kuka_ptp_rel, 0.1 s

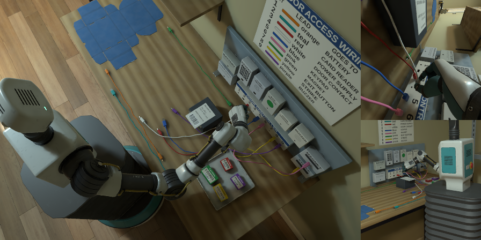R joints 36 30 87 61 -69 -95, 653 -352 94, 75 -15 -64, 20 98 0, 1, tips 18 36 124, 16 59 126, 7 45 63, -10 43 56, -22 42 51. Torso joints 316. Base. Camera 166 -514 1216, 22 29 -93, 72 -70 -5

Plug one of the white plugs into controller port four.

GRIP(0.0)
